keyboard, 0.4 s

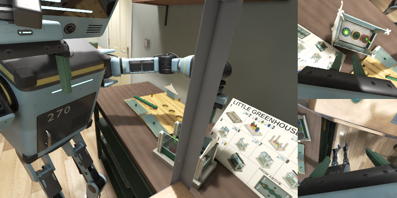R -189 134 252, 0 100 0, -50 0 -86, 110. L 268 363 581, 0 100 -1, -78 1 63, 30. Base. Camera 600, 3 44 90, 100 -7 0

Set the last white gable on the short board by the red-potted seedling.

L> a7 f6 w95 q10
